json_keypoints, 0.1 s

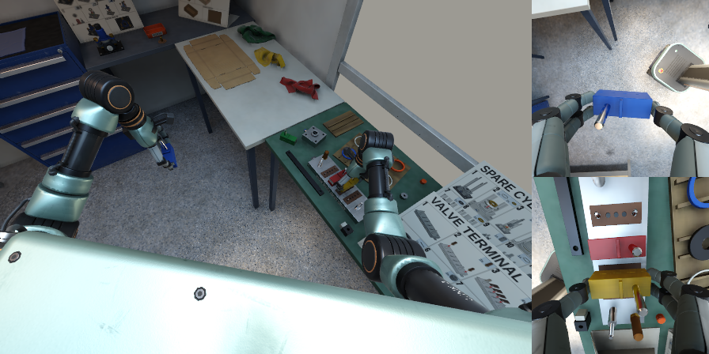R 558 -231 77, 1 -1 -100, 64 -77 1, 71, tips 0 -45 145, 12 43 146, -12 44 146. L 452 371 268, 10 -7 -99, -86 -51 -5, 71, tips 0 47 146, 12 -42 146, -12 -42 147. Base. Camera 121 13 788, 50 8 -86, 17 -99 0
{"right": {"points": [556.9, -230.7, 197.0, 528.4, -196.5, 76.6, 586.8, -266.5, 77.4], "thumb": [0.0, -44.7, 145.4], "index": [11.5, 43.5, 146.3], "middle": [-11.5, 43.8, 146.4]}, "left": {"points": [439.8, 379.8, 386.9, 412.4, 348.0, 265.6, 490.6, 394.9, 270.0], "thumb": [0.0, 46.7, 145.5], "index": [11.5, -41.7, 146.3], "middle": [-11.5, -41.6, 146.7]}, "base": [0.0, 0.0, 0.000]}

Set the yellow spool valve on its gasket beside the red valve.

{"right": {"points": [558.2, -231.1, 189.0, 533.3, -201.5, 69.1, 582.2, -260.1, 68.8], "thumb": [0.0, -33.3, 144.3], "index": [11.5, 33.3, 145.6], "middle": [-11.5, 34.8, 145.8]}, "left": {"points": [439.6, 379.7, 387.6, 418.6, 351.7, 266.6, 484.0, 391.0, 270.3], "thumb": [0.0, 35.1, 144.7], "index": [11.5, -32.1, 145.5], "middle": [-11.5, -31.8, 145.9]}, "base": [-0.1, -0.1, 0.000]}
